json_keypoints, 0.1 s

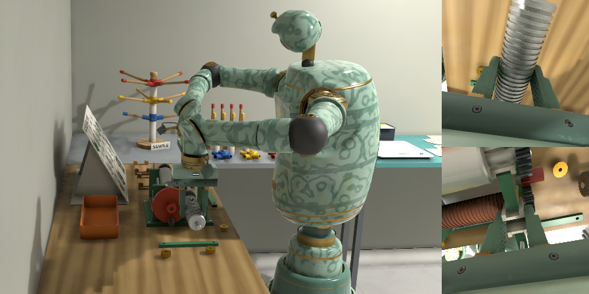R 434 -144 128, 1 0 -100, 10 -100 0, 25. L 429 371 170, 0 0 -100, 100 10 0, 41. Base. Camera 503 1817 708, -9 -97 -25, -100 8 5
{"right": {"points": [433.3, -144.0, 248.3, 432.2, -121.5, 128.4, 436.6, -165.8, 128.3]}, "left": {"points": [428.3, 371.6, 290.1, 459.4, 374.0, 170.3, 398.2, 368.1, 170.0]}, "base": [0.0, 0.0, 0.000]}

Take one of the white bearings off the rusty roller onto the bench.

{"right": {"points": [432.7, -145.3, 275.8, 432.1, -128.9, 155.9, 435.3, -161.2, 155.8]}, "left": {"points": [427.5, 371.5, 292.6, 451.9, 373.1, 172.8, 404.6, 368.6, 172.5]}}
